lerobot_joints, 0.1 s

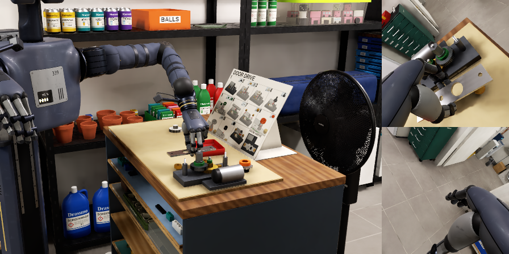R joints 3 113 14 121 96 -62 39, 454 -353 306, 0 0 -100, 100 0 0, 96, tips 15 -12 123, 21 106 124, 4 106 125, -13 107 122, -28 104 102. L joints 99 81 -116 122 71 -40 18, 459 296 74, 0 1 -100, -86 51 0, 31, tips 14 -24 124, 24 -70 125, 6 -70 125, -10 -42 56, -22 -42 51. Torso joints 667. Base. Camera 1283 -882 590, -55 78 -29, 82 58 0
{"right_j1.pos": 2.8, "right_j2.pos": 113.3, "right_j3.pos": 14.1, "right_j4.pos": 121.1, "right_j5.pos": 96.2, "right_j6.pos": -61.5, "right_j7.pos": 39.3, "right_grip.pos": 100, "right_thumb_x.pos": 14.9, "right_thumb_y.pos": -12.0, "right_thumb_z.pos": 123.1, "right_index_x.pos": 21.1, "right_index_y.pos": 105.6, "right_index_z.pos": 124.2, "right_middle_x.pos": 3.9, "right_middle_y.pos": 106.3, "right_middle_z.pos": 125.3, "right_ring_x.pos": -12.5, "right_ring_y.pos": 106.7, "right_ring_z.pos": 121.6, "right_little_x.pos": -28.2, "right_little_y.pos": 104.4, "right_little_z.pos": 102.2, "left_j1.pos": 99.5, "left_j2.pos": 80.6, "left_j3.pos": -115.8, "left_j4.pos": 122.3, "left_j5.pos": 70.8, "left_j6.pos": -39.6, "left_j7.pos": 18.5, "left_grip.pos": 32, "left_thumb_x.pos": 14.4, "left_thumb_y.pos": -23.8, "left_thumb_z.pos": 124.2, "left_index_x.pos": 24.0, "left_index_y.pos": -69.5, "left_index_z.pos": 125.3, "left_middle_x.pos": 6.4, "left_middle_y.pos": -69.9, "left_middle_z.pos": 125.0, "left_ring_x.pos": -10.1, "left_ring_y.pos": -42.3, "left_ring_z.pos": 56.1, "left_little_x.pos": -21.9, "left_little_y.pos": -42.0, "left_little_z.pos": 51.2, "t1.pos": 666.6, "forward.pos": 0.0, "left.pos": 0.0, "turn_left.pos": 0.0}

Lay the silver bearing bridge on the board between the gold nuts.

{"right_j1.pos": 2.9, "right_j2.pos": 113.2, "right_j3.pos": 14.0, "right_j4.pos": 121.1, "right_j5.pos": 96.1, "right_j6.pos": -61.5, "right_j7.pos": 39.3, "right_grip.pos": 100, "right_thumb_x.pos": 14.9, "right_thumb_y.pos": -12.0, "right_thumb_z.pos": 123.1, "right_index_x.pos": 21.1, "right_index_y.pos": 105.6, "right_index_z.pos": 124.3, "right_middle_x.pos": 3.9, "right_middle_y.pos": 106.3, "right_middle_z.pos": 125.3, "right_ring_x.pos": -12.6, "right_ring_y.pos": 106.7, "right_ring_z.pos": 121.6, "right_little_x.pos": -28.2, "right_little_y.pos": 104.3, "right_little_z.pos": 102.2, "left_j1.pos": 98.6, "left_j2.pos": 79.0, "left_j3.pos": -120.4, "left_j4.pos": 120.9, "left_j5.pos": 65.9, "left_j6.pos": -35.0, "left_j7.pos": 21.6, "left_grip.pos": 17, "left_thumb_x.pos": 15.9, "left_thumb_y.pos": -41.0, "left_thumb_z.pos": 120.1, "left_index_x.pos": 22.9, "left_index_y.pos": -60.3, "left_index_z.pos": 123.3, "left_middle_x.pos": 6.0, "left_middle_y.pos": -61.5, "left_middle_z.pos": 122.2, "left_ring_x.pos": -10.6, "left_ring_y.pos": -41.8, "left_ring_z.pos": 56.7, "left_little_x.pos": -21.3, "left_little_y.pos": -41.2, "left_little_z.pos": 51.9, "t1.pos": 666.9, "forward.pos": 0.1, "left.pos": -0.1, "turn_left.pos": 0.0}
